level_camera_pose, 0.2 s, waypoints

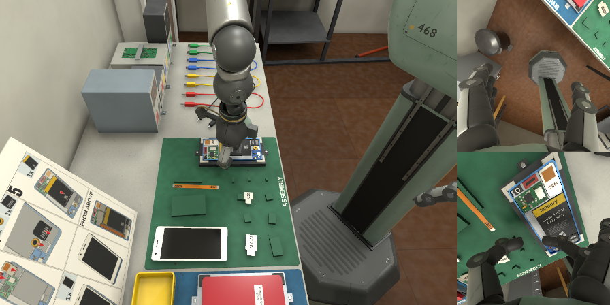R 28 582 485, 4 100 8, 40 -9 91, 28, tips 0 -26 128, 23 102 129, 0 20 130, -23 99 132. L 343 369 168, 0 100 0, -57 0 82, 126, tips 0 76 145, 23 -74 147, 0 -74 147, -23 -74 147. Base. Camera 625, 2 76 65, 100 -3 0
R507645371504600508540491591028t500500500i500500500m500500500r500500500 L586592292500600500443500582126t500500500i500500500m500500500r500500500 B500500500

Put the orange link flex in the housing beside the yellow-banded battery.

R505646369506600506571492570021t500504501m500496500r500504496 L586593292500600500443500582126
